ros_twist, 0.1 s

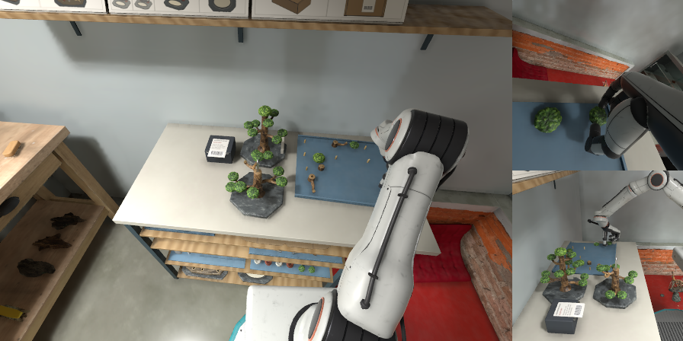R 560 -386 19, 0 0 -100, -65 -76 0, 21, tips 24 37 154, 24 97 156, 9 61 93, -14 58 83, -30 58 75. Base. Camera 21 157 786, 65 2 -76, 3 -100 0

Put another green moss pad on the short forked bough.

twist: {linear: {x: -0.102, y: 0.088, z: 0.222}, angular: {x: -0.01, y: -0.01, z: -0.29}}
gripper: {position: 0.006}
thumb: {thumb_x: 0.000, thumb_y: 0.012, thumb_z: -0.001}
index: {index_x: 0.000, index_y: -0.011, index_z: 0.000}
middle: {middle_x: 0.000, middle_y: 0.012, middle_z: -0.010}
ring: {ring_x: 0.000, ring_y: 0.000, ring_z: 0.000}
little: {little_x: 0.000, little_y: 0.000, little_z: 0.000}
cmd_vel: {linear: {x: 0.000, y: 0.000}, angular: {z: 0.00}}
